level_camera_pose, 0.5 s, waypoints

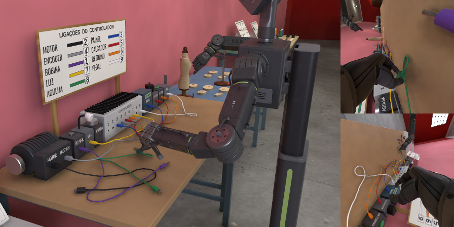R 146 428 1923, -55 81 17, -29 0 -96, 14, tips 12 21 104, 13 58 105, 6 36 62, -8 34 55, -18 33 50. L -108 625 1333, -62 71 33, -44 3 -90, 3, tips 12 -28 104, 14 -51 105, 5 -38 53, -8 -36 46, -19 -35 42. Base. Camera 652, 1 33 94, 100 -2 0
R537607731445581517471500404014t500500500i500500500m500500500r500500500l500500500 L473656583438571533456503410003t500500500i500500500m500500500r500500500l500500500 B500500500

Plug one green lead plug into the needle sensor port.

Ri500499500l501500499 L466657592436571530460503408000t502491497i501509497m500500501r500501501
